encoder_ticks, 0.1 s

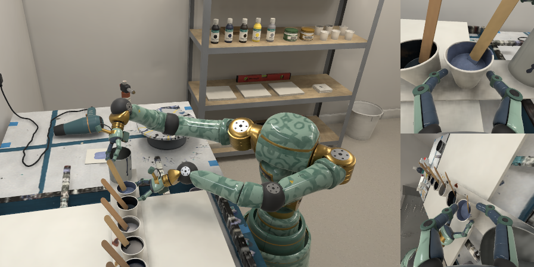R joints 77 76 -27 80 -79 77 -68, 484 -409 208, 73 38 -57, -8 -79 -61, 23, tips 0 -17 96, 0 17 96. L joints 96 -23 -80 58 -148 41 -40, 490 -326 123, 61 -71 -35, -76 -65 0, 51, tips 0 31 97, 0 -31 97. Torso joints 177. Camera 1117 250 850, -74 -42 -52, -52 85 5
2926,2917,1736,2956,1155,2922,1279,23,0,-17,96,0,17,96,3146,1788,1137,2709,369,2515,1595,51,0,31,97,0,-31,97,177

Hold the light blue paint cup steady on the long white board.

2924,2907,1731,2958,1146,2911,1291,23,0,-17,96,0,17,96,3202,1788,1029,2696,346,2445,1743,52,0,32,97,0,-31,97,175
